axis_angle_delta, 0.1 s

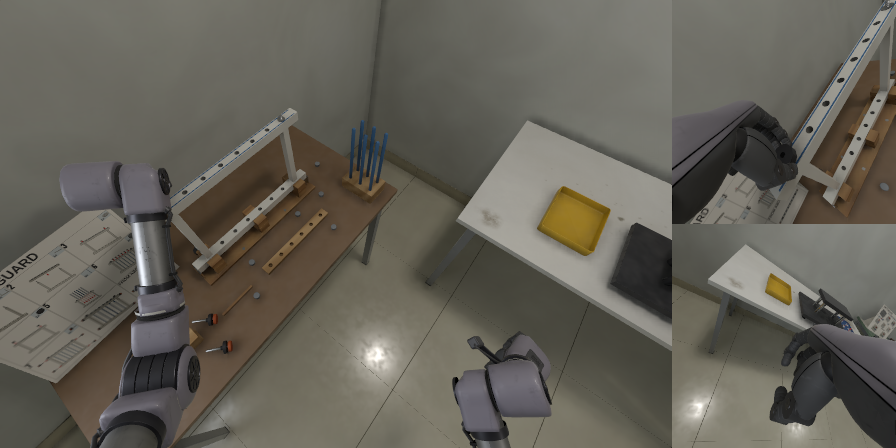R 262 -379 205, 0 0 -100, 42 -91 0, 17, tips 15 24 109, 23 69 110, 5 44 74, -11 40 66, -27 37 60. L 649 344 363, 0 0 -100, -95 -30 0, 23, tips 15 -28 124, 22 -65 126, 5 -67 125, -12 -41 58, -27 -38 53. Base. Head -6 60. Camera 226 -7 923, 50 -6 -87, -11 -99 0

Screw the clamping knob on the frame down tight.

right position: 0.0 0.0 0.0; rotation: -0.98 0.10 -0.15 0.1; gripper: 1.7; thumb: 0.0 0.0 0.0; index: 0.0 -0.1 0.0; middle: 0.0 0.0 0.0; ring: 0.0 0.0 0.0; little: 0.0 0.0 0.0
left position: 0.0 0.1 0.1; rotation: 0.00 -0.02 -1.00 27.0; gripper: 0.8; thumb: 0.3 -2.8 -1.0; index: -0.1 1.7 -0.5; middle: 0.0 1.3 -0.5; ring: 0.0 -0.1 -0.2; little: 0.0 -0.1 -0.2
base: 0.0 0.0 0.0
